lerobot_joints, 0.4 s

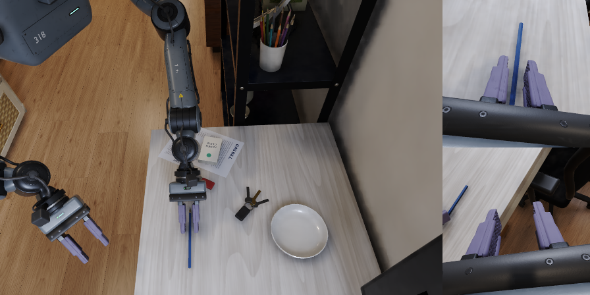R joints 16 94 -58 133 3 -54 -68, 426 -428 101, 74 -25 -63, -42 -90 -14, 45. L joints 74 -12 -120 49 -5 0 -85, 587 -271 24, 36 -73 -57, -90 -44 0, 24. Torso joints 571. Base. Camera 789 -534 809, -23 55 -80, 92 39 0
{"right_j1.pos": 15.5, "right_j2.pos": 93.9, "right_j3.pos": -57.9, "right_j4.pos": 133.4, "right_j5.pos": 2.6, "right_j6.pos": -54.4, "right_j7.pos": -67.6, "right_grip.pos": 47, "left_j1.pos": 73.7, "left_j2.pos": -12.3, "left_j3.pos": -119.6, "left_j4.pos": 48.9, "left_j5.pos": -5.2, "left_j6.pos": 0.1, "left_j7.pos": -85.4, "left_grip.pos": 25, "t1.pos": 571.1, "forward.pos": 0.0, "left.pos": 0.0, "turn_left.pos": 0.0}

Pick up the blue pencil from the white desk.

{"right_j1.pos": 15.5, "right_j2.pos": 94.0, "right_j3.pos": -57.9, "right_j4.pos": 133.4, "right_j5.pos": 2.6, "right_j6.pos": -54.3, "right_j7.pos": -67.6, "right_grip.pos": 47, "left_j1.pos": 72.6, "left_j2.pos": -12.9, "left_j3.pos": -120.0, "left_j4.pos": 47.4, "left_j5.pos": -4.6, "left_j6.pos": 0.6, "left_j7.pos": -85.8, "left_grip.pos": 25, "t1.pos": 571.1, "forward.pos": 0.1, "left.pos": 0.1, "turn_left.pos": 0.0}
